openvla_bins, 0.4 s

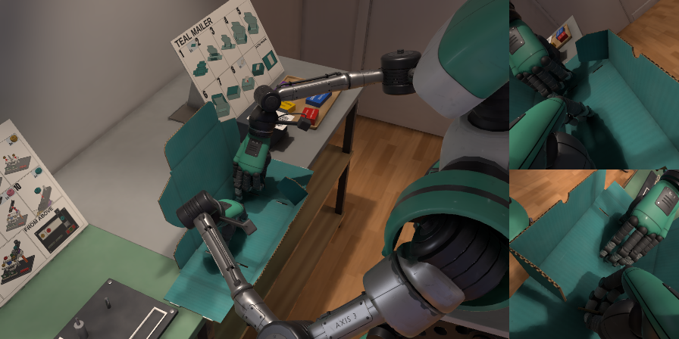R 14 32 1291, 9 58 81, -44 75 -49, 0, tips 15 44 123, 22 56 120, 3 59 115, -13 107 122, -27 89 109. L -50 158 1183, 2 73 68, -41 63 -66, 96, tips 14 17 120, 21 -106 124, 4 -107 125, -13 -107 122, -28 -104 102. Base. Camera 1635, -1 -77 -64

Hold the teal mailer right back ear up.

129 139 136 134 129 125 0 129 129 128 128 128 128 128 128 128 128 128 128 128 128 128 128 128 128 128 128 128 248 128 128 128 128 128 128 128 129 127 128 128 128 128 128 128 128 128 128
